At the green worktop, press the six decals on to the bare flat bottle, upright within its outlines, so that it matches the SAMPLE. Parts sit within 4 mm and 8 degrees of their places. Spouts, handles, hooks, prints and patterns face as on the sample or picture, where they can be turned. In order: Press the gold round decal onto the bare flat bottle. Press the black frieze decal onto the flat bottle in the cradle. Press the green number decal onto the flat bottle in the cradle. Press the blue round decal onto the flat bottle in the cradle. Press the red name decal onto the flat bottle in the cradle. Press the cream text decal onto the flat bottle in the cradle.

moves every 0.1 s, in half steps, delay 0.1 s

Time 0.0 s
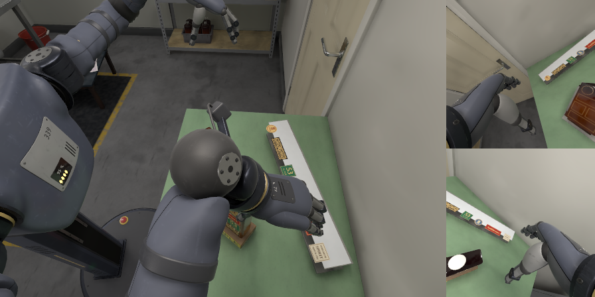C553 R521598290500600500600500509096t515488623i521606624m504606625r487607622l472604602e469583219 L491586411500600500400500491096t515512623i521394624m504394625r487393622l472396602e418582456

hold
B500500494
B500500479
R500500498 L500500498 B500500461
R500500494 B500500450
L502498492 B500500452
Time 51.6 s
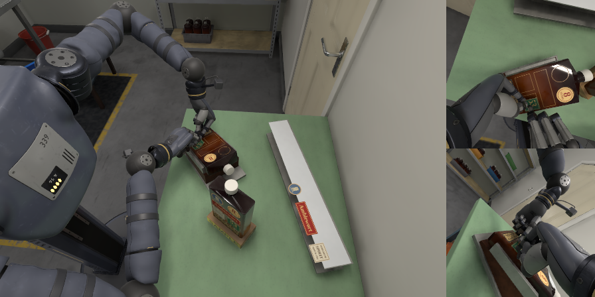C553 R471657373548583529528454585000t521544581i517552626m506544575r490540566l478539560e453643259 L476657381468559426445425464000t517461624i517450625m506455562r490457556l478459551e415591457

Ri501494498 Lt501503499
hold
Ri501492498 Lt501503499i500499500
Ri501493498 Lt501505500
Ri501492497 Lt500507500
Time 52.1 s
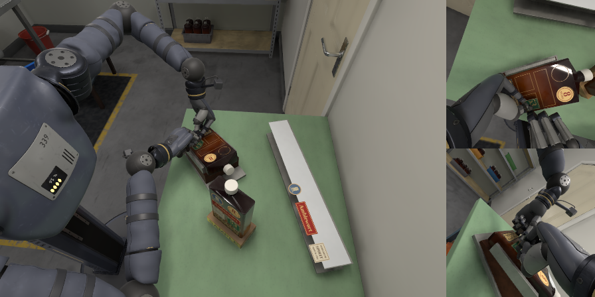C553 R471657373548583529528454585000t521544581i517551626m506544575r490540566l478539560e453643259 L476657381468559426445425464000t518467623i518453624m506455562r490457556l479458551e415591457

Ri501491497 Lt500508501
Ri502490496 Lt499501501
Ri502491497 Lt499497501
Ri502489496 Lt499495500
Ri501490497
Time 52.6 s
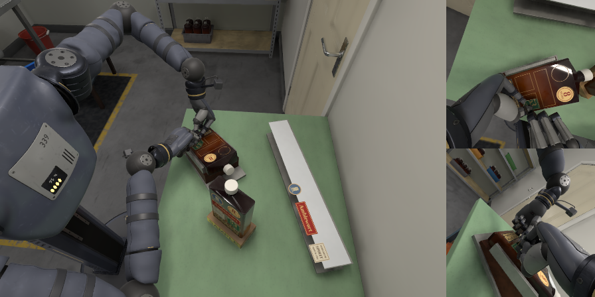C553 R471657373548583529528454584000t521544581i517551626m506544575r490540566l478539560e453643259 L476657381468559426445425464001t517470625i518453624m506455562r490457556l479458551e415591457

Ri502489496 Lt500496499
Ri502488496 Lt500496499
hold
Lt501497499
Ri502488496 L504500499t501499500
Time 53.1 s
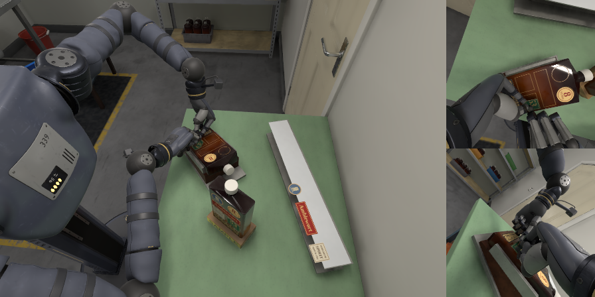C553 R471657373548583529528454585000t521544581i517550625m506544575r490540566l478539560e453643259 L476657381468559426445425464000t516467624i518453624m506455562r490457556l479458551e415591457

Lt501500500
Lt501502501
Ri502488495 Lt500502501
Lt500503501
Lt499500500
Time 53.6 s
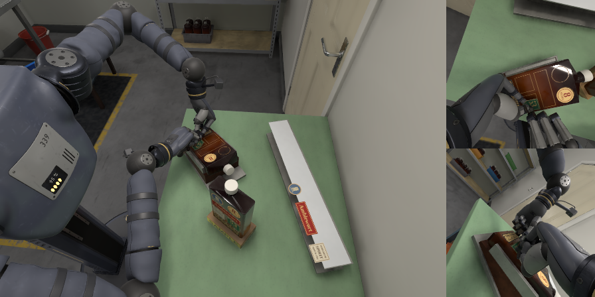C553 R472657373548583529528454585000t521544581i517548624m506544575r490540566l478539560e453643260 L476657381468559426445425464001t517470625i518453624m506455562r490457556l479458551e416591457

Lt499499499
L504500499
L506500501
L506500501t500498500
L505500503
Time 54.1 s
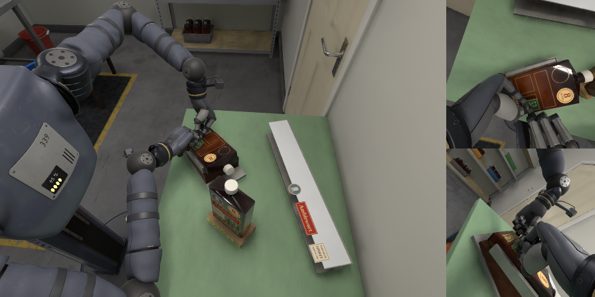C553 R472657373548583529528454585000t521544581i517547624m506544575r490540566l478539560e453643260 L477657382468559426445425464000t516469624i518453624m506455562r490457556l479458551e416591457

L507500504t500499500
Ri502490496 L509500506
L511500507
L512500509
Ri501490496 L515498512
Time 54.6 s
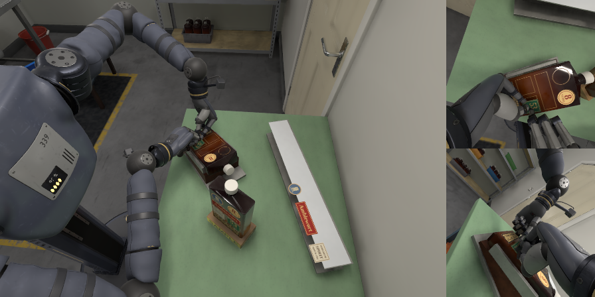C553 R472657373548583529528454584000t521544581i518548625m506544575r490540566l478539560e453643260 L478657382467559426445424464000t516469624i518453624m506455562r490457556l479458551e417591456

Ri501491496 L519496515
L517490515
L507484506t500501500
L490486491
L478492482t499501500
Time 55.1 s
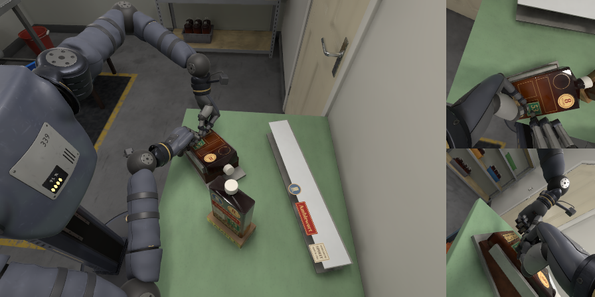C553 R472657373548583529528454585000t521544581i517548625m506544575r490540566l478539560e453643260 L478654383468559426445425464000t516469624i518454624m506455562r490457556l479458551e416591457

Ri501492496 L482506481
L493520486
Ri501493497 L501526490
Ri501493497 L504524493
Ri501494497 L503518497
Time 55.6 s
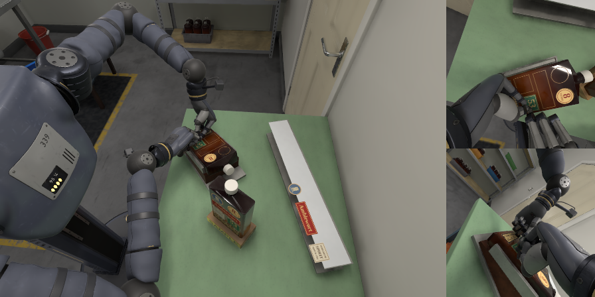C553 R472657373548583529528454585000t521544581i517548625m506544575r490540566l478539560e453643260 L477658381468559426445425464000t516470624i518458622m506455562r490457556l479458551e417591456

Li499495502
Ri501494497 Lt500499500i499494502
Ri501494497
Ri501495497
R504516493 L499504496t500499500i499497501m500500501
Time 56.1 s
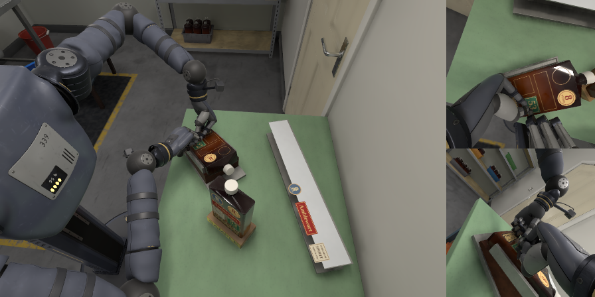C553 R472657373548583529528454585000t521544581i517549625m506544575r490540566l478539560e453643260 L477659381468560426445425463000t515472625i519459622m507455561r490457556l479458551e417592456

R503512495i501495498 L499498498t500500499i500499501m500500501
R504506499e505492503 L498490500t500501500i500498501m500499500
R504502499i501496498e507490504 L500484502t500503500i500497501m500500499
R502498499 L506480508t500509500i498484502m500501505r500501502l500502502
R500494500 L513480514t500511500i497478503m500500507r500502506l500502505
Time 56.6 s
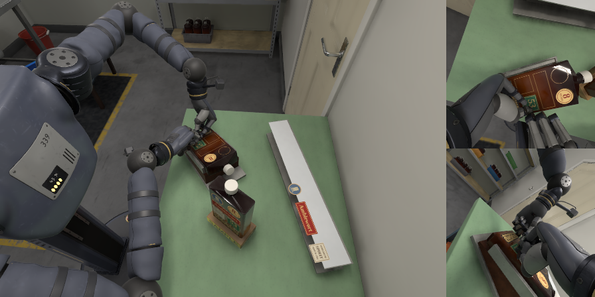C553 R472656373547584528529456585000t521544581i518547624m506544575r490540566l478539560e455642261 L477656382468559426445425464004t515475624i518455624m507456562r490457556l479459551e416591457

R498490500 L522468518t500507500i497476502m500500508r500502504
R498488501i500499499 L527452523t500501500i498484501m500500503r500502507
R509496504i499503501 L536446513500494502500t500497500m500502504l500499503
R525508506t500501500 L547452495501484504500t500495500m500501504r500501505l500500503
R524516504i499505502 L555468473500476506500m500501504e552500489
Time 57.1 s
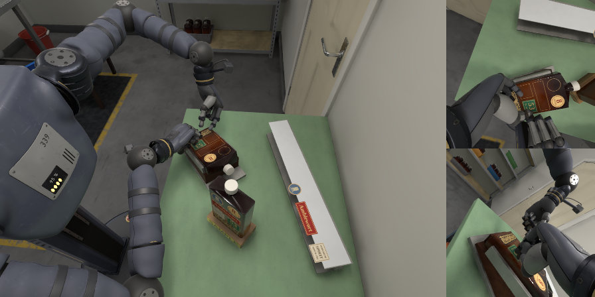C553 R475656374547584527529456585000t521544581i518545624m506544575r490540566l478539560e456641261 L488643384473558424450424459019t515478624i515431626m507457572r490460565l478460558e419590456

R511516499i500502501 L559484457500470508500e562500483
L561492450500466508500m499499502l501500501
R502504499i500502501 L563496448502464509500
R503498503 L565496449502464509500
R501490502 L565494449500464508500l500500501
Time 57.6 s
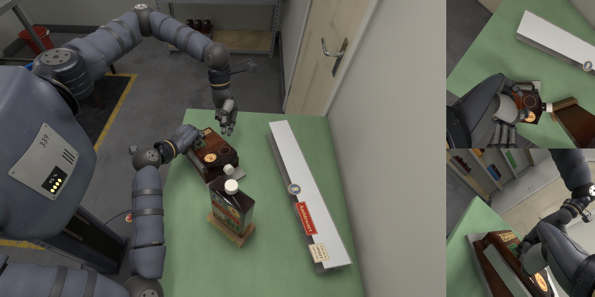C553 R476656375547584527529456585000t521544581i518547624m506544575r490540566l478539560e456641262 L505641371493558419472421446018t515477624i515430626m506456574r490460566l479460559e438591449

R492486498 L563492448500464508500
R481486493 L561492448502464509500
R480486482i500501500 L562492446502464509500
R488484474 L562494446500464508500
R512482468 L563500448500466508500e563492442
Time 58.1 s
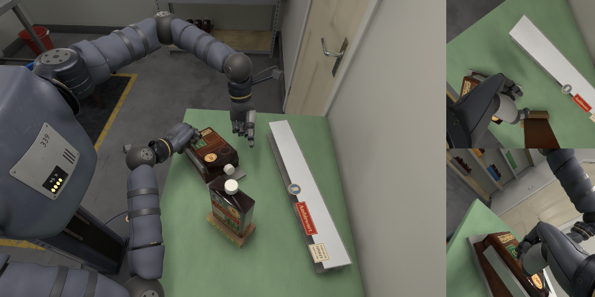C553 R472652371547584528529456585000t521544580i518546624m506544575r490540566l478539560e456641260 L522639358513558420495420441018t515477624i515430626m506456574r490460566l479461560e456592436

R539480462i499502501 L562506450499466510500
R554478458i499502501e520464454 L562518452500466508500
R560480458e521460452 L559538457498468508500
R550484465 L553548464497472505500
R533488476 L549550469497476503500
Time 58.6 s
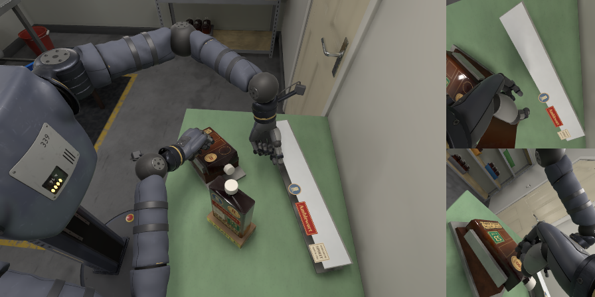C553 R485647361547584527529456585000t521544581i517547624m506544575r490540566l478539560e460632248 L539646346532559426519419444018t515477624i515430626m506456574r490460566l479461560e470593420

R516492488 L535542478499482504500
L522528485500488502500
R500500500 L512514493500492500500
L505506497
hold
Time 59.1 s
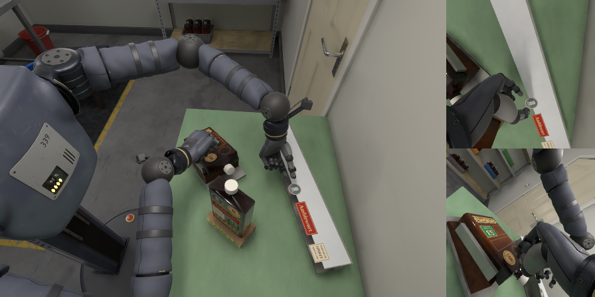C553 R487646359547584527529456585000t521544581i517547624m506544575r490540566l478539560e461631246 L545653342538559429527420447018t515477624i515430626m506456574r490460566l479461560e474597413

hold
hold
hold
hold
L498498501
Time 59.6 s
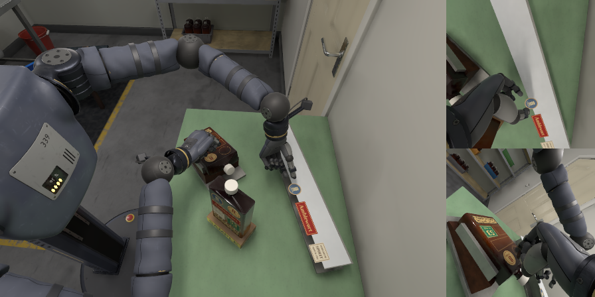C553 R487646359547584527529456585000t521544581i517547624m506544575r490540566l478539560e461631246 L545653342538559429527419447018t515477624i515430626m506456574r490460566l479461560e473597413

hold
hold
hold
L501508496t500495500i500506500
L504518493
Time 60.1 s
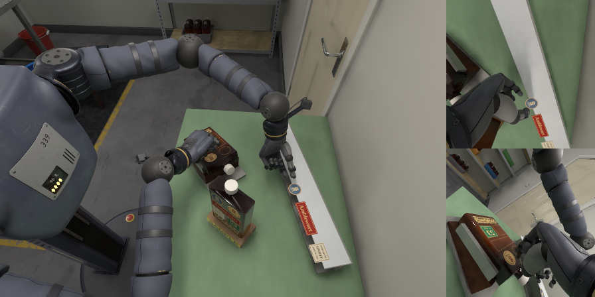C553 R487646359547584527529456585000t521544581i517547624m506544575r490540566l478539560e461631246 L545654342538559429527419447015t515474624i515433626m506456574r490460566l479461560e473597414

L505526487t500495500i500506500
L506526483t499496500i500507500
L504520483t499496500i500506500
L504512485t500496500i501507500
L501504488t500495500i501507500
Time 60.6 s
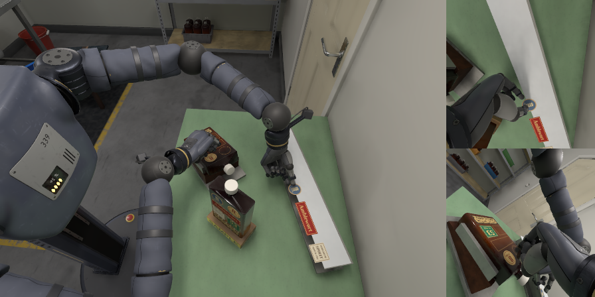C553 R487646359547584527529456585000t521544581i517547624m506544575r490540566l478539560e461631246 L547659338538559429527420447004t515468624i516442626m506456574r490460566l479461560e475600409

Lt500495500i501507500
Lt500495500i500501499
Lt500495500i500499499
Lt500495500
Lt500495500
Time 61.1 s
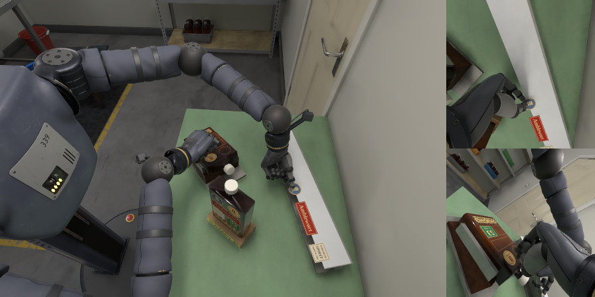C553 R487646359547584527529456585000t521544581i517547624m506544575r490540566l478539560e461631246 L547659337538559429527419447000t515461625i516444625m506456575r490460566l479461560e475600409

Lt500498500i500501500
Lt501496498i501506498m500500499r500500499l500500499
Lt501491496i502511496m501500497r500500497l500500497
Lt501487495i502514495
Lm500500497r500500497l501500497
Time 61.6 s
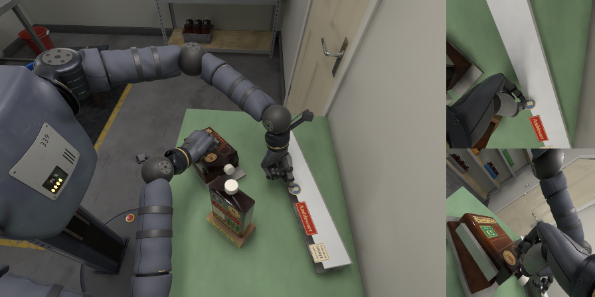C553 R487646359547584527529456585000t521544581i517547624m506544575r490540566l478539560e461631246 L547659337538559429527419447000t515458624i516447625m507456572r490460564l479460557e475600409

L500498500m500500497r500500497l501499498
L500494500m500500497r500500497l501499498
L500492498m500500497r500500497l500500498
L500490498m500500497r500500497l500500498
L501488496m500500497l500500498
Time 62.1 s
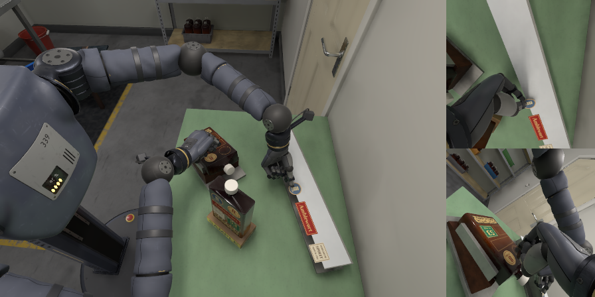C553 R487646359547584527529456585000t521544581i517547624m506544575r490540566l478539560e461631246 L547657337538559429527419447000t515458624i517447625m506456567r491460559l479460554e475599409

L501486496m500500497r500499498l500499498
L499478498502500500500
L499468498506500501500m500500497r499499498l500499498
L499448498512502503500
L494432500516504502500
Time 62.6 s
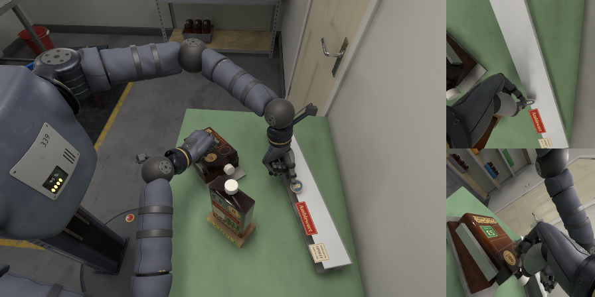C553 R487646360547584527529456585000t521544581i517547624m506544575r490540566l478539560e461631246 L547650337537563432527422443000t515458624i517447625m506456564r490459557l478459551e477595407

L481440511513514499500t502488496m500499499r500498499
L465462524507524496500
L456482534501530494500
L451494539498534493500
L447502538496536493500
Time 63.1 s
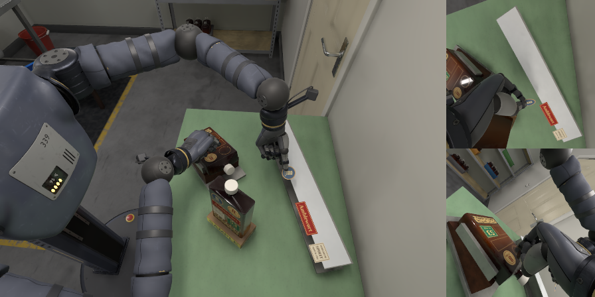C553 R487646360547584527529456585000t521544581i517547624m506544575r490540566l478539560e461631246 L536641344523565428507425435000t515458624i517447625m506455563r490458556l478459551e472590417

L447502538498538491500
L447500536498538491500
L447500536498538493500
L447502538498538493500e454500552
L449500538498536493500e452498550
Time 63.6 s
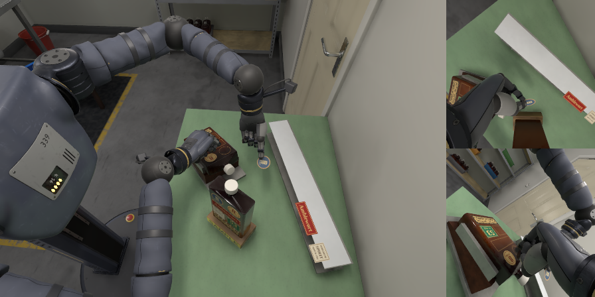C553 R487646359547584527529456585000t521544581i517547624m506544575r490540566l478539560e460631246 L520641354501562422478424439000t515458624i517447625m506455563r490458556l478459551e460591433

L447500536498536493500e454500544
L447500536498538491500e452500541
L450502535496536493500
L452508533495534495500
L456514528497532495500
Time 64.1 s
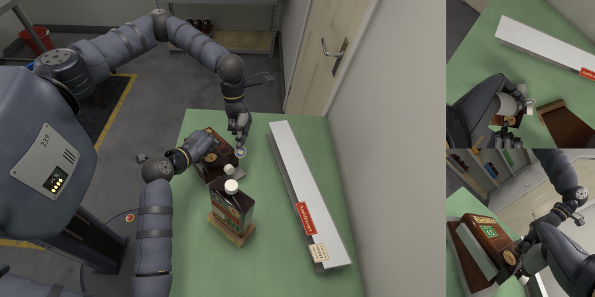C553 R487646359547584527529456585000t521544581i517547624m506544575r490540566l478539560e461631246 L506642364479561423455424452000t515458624i517447625m506455563r490458556l478459551e447591444

L460518527497530495500
L465520524495526497500
L470524521497524497500
L482526514499516498500
L496526507498508500500
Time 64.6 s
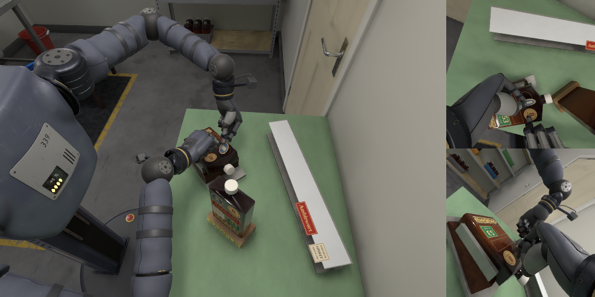C553 R487646360547584527529456585000t521544581i517547624m506544575r490540566l478539560e461631246 L497648369466559427444425465000t515458624i517447625m506455563r490458556l478459551e439593449

L503518503
hold
hold
hold
hold
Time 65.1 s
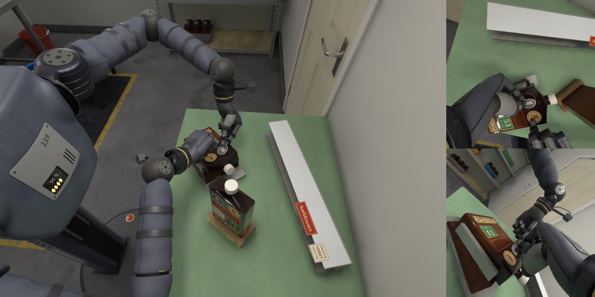C553 R487646359547584527529456585000t521544581i517547624m506544575r490540566l478539560e461631246 L498650369465559427444425466000t515458624i517447625m506455563r490458556l478459551e439594449

hold
R514502508 L504500499
R531506516 L506500501
R535514517500502500500 L506500501
R529518516 L504502501500498500500
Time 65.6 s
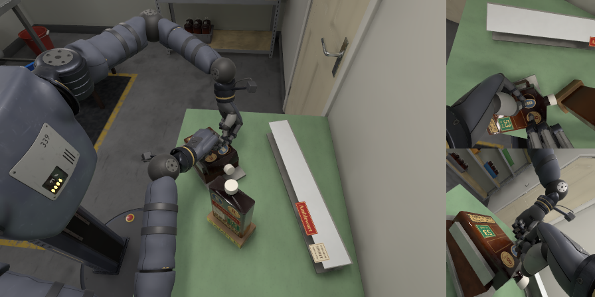C553 R492647362547584527529456585000t521544581i517547624m506544575r490540566l478539560e461631249 L499650370465559427444425466000t515458624i517447625m506455563r490458556l478459551e439594448

R517518506
R507516498
R501514494
R500514494
R501516494
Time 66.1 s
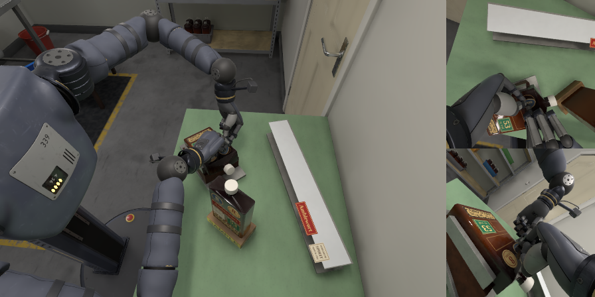C553 R495651363548584528529456585000t521544581i517549625m506544575r490540566l478539560e460632249 L499650370466559427444425465000t515458624i516447625m506455563r490458556l478459551e439594448

R502522492
hold
hold
Ri501496499
hold
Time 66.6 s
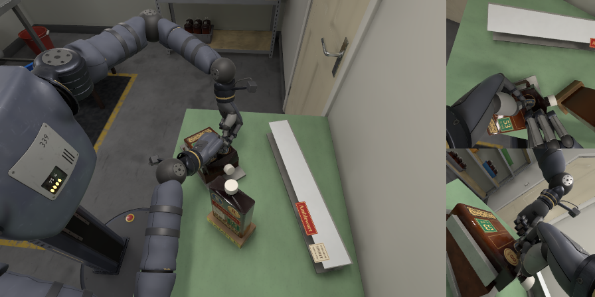C553 R494651362548583528528455585000t521544581i517551626m506544575r490540566l478539560e460633248 L499650370466559427444425465000t515457624i516447625m506455563r490458556l478459551e439594448

Ri501495498
Ri501494498
Lt501503499i500501500l501500500
Ri501492497 Li500501500
Ri501492497 Lt502502499
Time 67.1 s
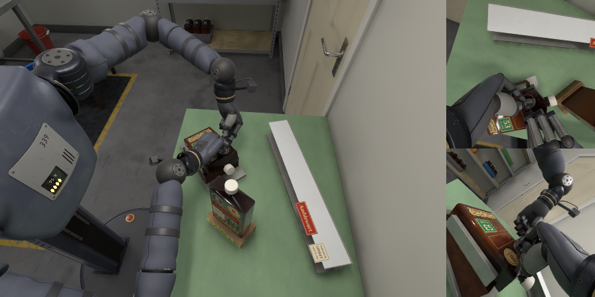C553 R494651362548583528528455584000t521544581i517551626m506544575r490540566l478539560e460633248 L499650370466559427444425465000t515460623i516447625m506455563r490458556l479458551e439594448

Ri501494498 Lt501504500
Ri502489496 Lt501508501
Lt499508501i500500499
Lt498503501
Ri502489496
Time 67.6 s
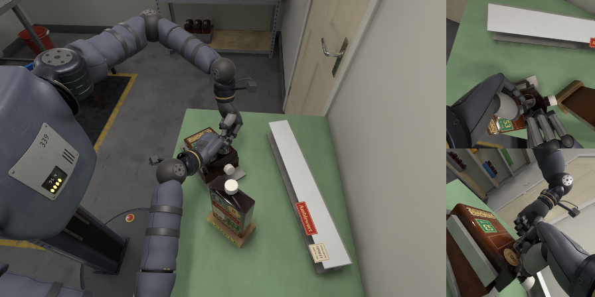C553 R494651362548583529528455584000t521544581i517551625m506544575r490540566l478539560e460633248 L499650369466559427444425465002t516468624i516446625m506455563r490458556l479458551e439594448

Ri502488496 Lt499498500i500501500
Ri502490497 Lt500498500
Ri502489496
hold
Ri502489496
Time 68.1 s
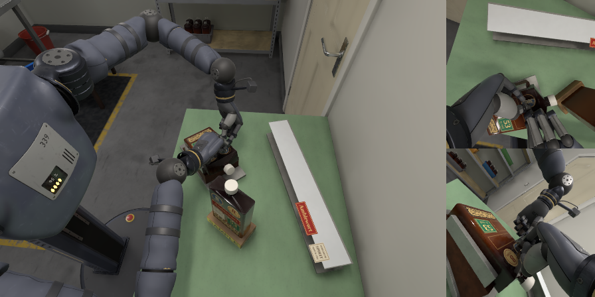C553 R494651362548583529528455584000t521544581i517550625m506544575r490540566l478539560e460633248 L499650370466559427444425465000t515465624i516447625m506455563r490458556l479458551e439594448

hold
Ri502488496
L504504499
Ri502488495
L504502499
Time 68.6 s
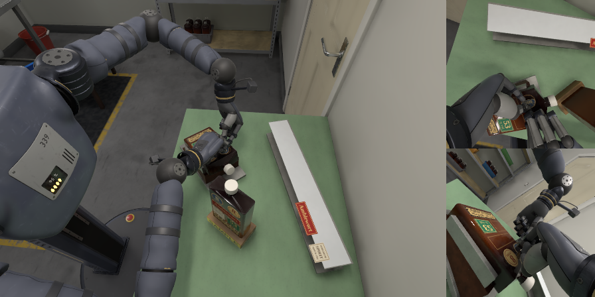C553 R494651362548583529528454584000t521544581i518550625m506544575r490540566l478539560e460633248 L499650370466559427444425465000t515465624i516447625m506455563r490458556l479458551e440594448

Ri502487495
hold
hold
Ri499487495 L504500501
hold
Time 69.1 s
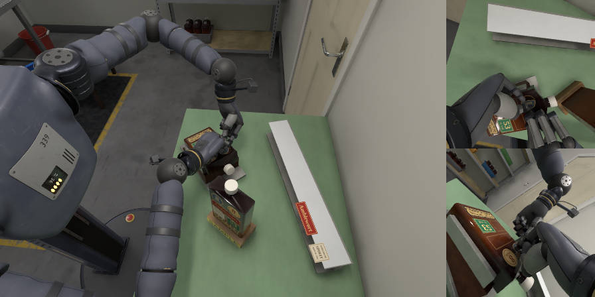C553 R495651362548583529528454584000t521544581i519548625m506544575r490540566l478539560e460633248 L499650370466559427444425465000t515465624i516447625m506455563r490458556l479458551e440594448

L505500503
Ri502487495 L507502504
L509502506
L508500508
L510500509
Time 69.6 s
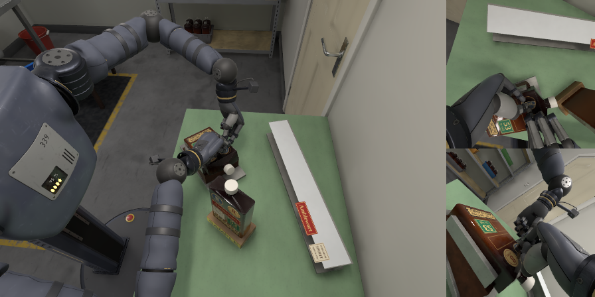C553 R494651363548583529528455584000t521544580i518548624m506544575r490540566l478539560e460633248 L500650371466559427444425465000t515465624i517447625m506455563r490458556l479458551e440594448

L510502509t499501500
L513502507t499502500
L514498508
L507488504t500502500
L497480497
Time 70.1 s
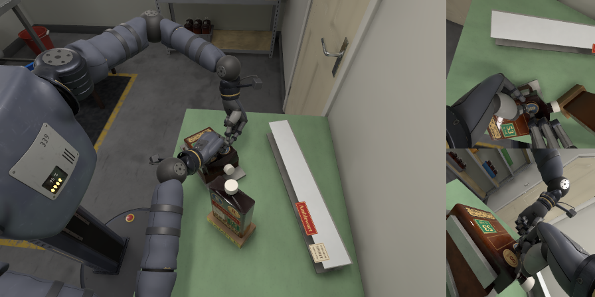C553 R494651363548583529528455584000t521544580i518547624m506544575r490540566l478539560e460633248 L503649373466559427444425465001t514467624i517447625m506455563r490458556l479458551e440594448

L483484487t500501500
Ri501489495 L472496480
Ri501489495 L480512482
Ri499490495 L495524488
Ri495491496 L504528493
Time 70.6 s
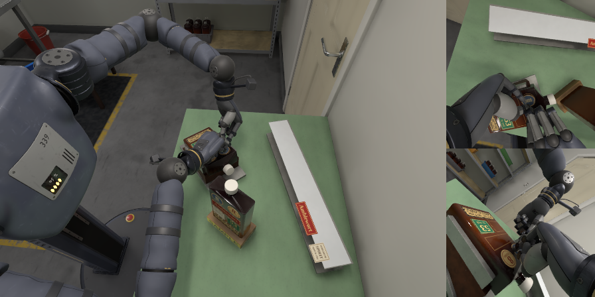C553 R495650363548583529528454584000t521544580i524544624m506544575r490540566l478539560e460633248 L498649369466559427444425465002t514468624i517447625m506455563r490458556l479458551e439594448

L505524495
Ri498493496 L503516497
hold
Li499496502
Ri499494497
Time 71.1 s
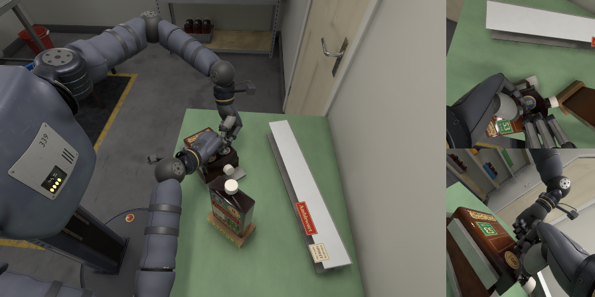C553 R493651363547583529528454584000t521544581i518545623m506544575r490540566l478539560e460633249 L498652369467559427444425465000t514468624i518453623m506455563r490458556l479458551e440595448

Ri500494498 Lt501500500i498484503m500502508r500502507l500502506
R515518491i500495498 L502500499t501508500i497471502m500501508
R514514493i500494498 L502494499i497467501
R514508495 L505490503i497466501m500500502
R513504499i500494497 L507488506t501508501i497468502m500500502r500500502l500500502
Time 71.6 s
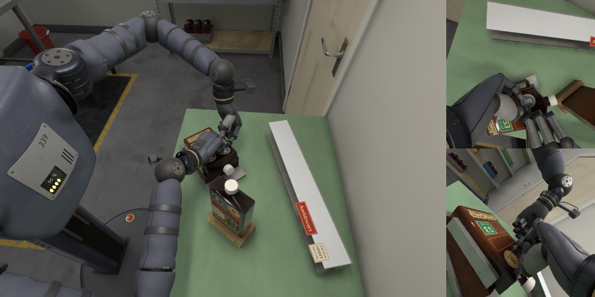C553 R494651363548583528529455585000t521544580i518544623m506543575r490540566l478539560e460633249 L498650369466559427444425465006t514469623i517440621m507456571r490459563l479460557e439595448

R508500500 L512486509t501510501i496470502m500500502r500500502
R506496501i499497498 L519486513t502510501i497476502m500500503r500500502
R501492502i498500500 L533478515501496502500t502508500i498485501r500500502l500500501
R501490504i497502501 L544466515501492502500i501512502e519486490
R511500505i498505502 L542474496501484504500t501502500i501519502l501500501e526484486
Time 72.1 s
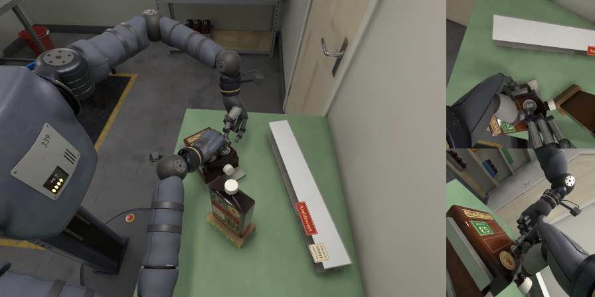C553 R495649363547584527529456585000t521544580i518543623m506544575r490540566l478539560e461631250 L505644373468559426446424463031t515480624i513412624m507456574r490460566l478461559e441593447

R523512506i499505502e507490504 L539488471500476506500t500497500i502518501e534494480
R518516501e502496500 L539494452500468508500i501509500
R507512498e497502497 L543494445500464508500t499496500
R501508496i500502501 L544494443502462509500
R502502499 L544494441502462509500i500501500
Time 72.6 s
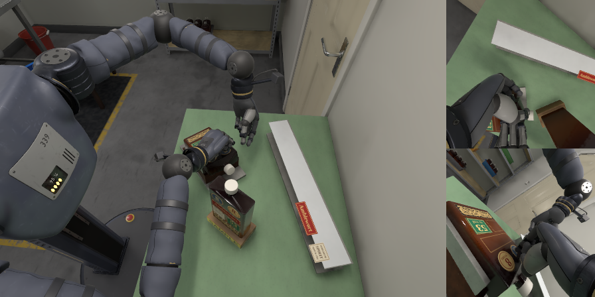C553 R498651364547584527529456585000t521544581i517548625m506544575r490540566l478539560e462630250 L518641360488558419467421448019t515477624i515429625m507456574r490460566l479461559e453591439

R501496502i500501500 L544494441501462511500
R497490503 L544494443501462511500
R486484497 L544494441500462508500
R470484490 L542494441500460508500
R443490487i500502501 L540494440501462511500
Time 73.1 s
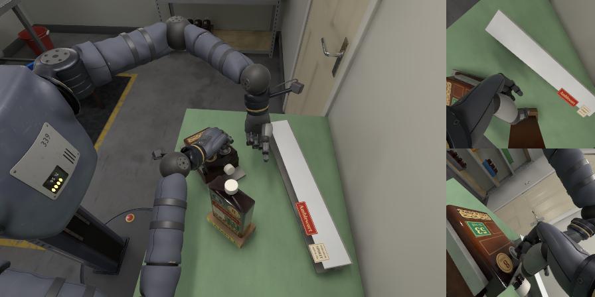C553 R493648363547584527529456585000t521544580i518546624m506544575r490540566l478539560e462630250 L531639344512558420495419441018t515476624i515430626m507456574r490460566l479461559e466590426

R421496488 L542500443501462511500
R409504491 L545516446500464508500
R412508496e480530505 L544534449499466506500
R432506499 L541550455497468505500
R455504499 L539556462497470505500
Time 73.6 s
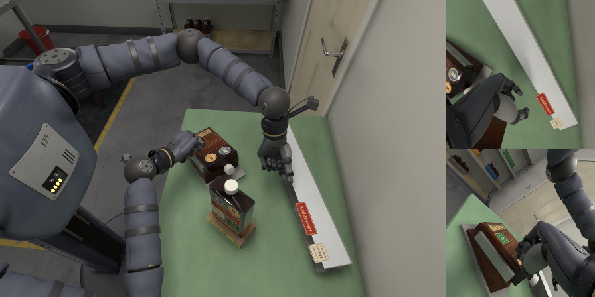C553 R473648361548584527529456585000t521544581i518548625m506544575r490540566l478539560e457638250 L543646331531559426518419443018t515476624i515430626m507456574r490460566l479461559e476592408

R477504500 L529546475499478506500
L517530484499486504500
L508514492
L502504499
hold
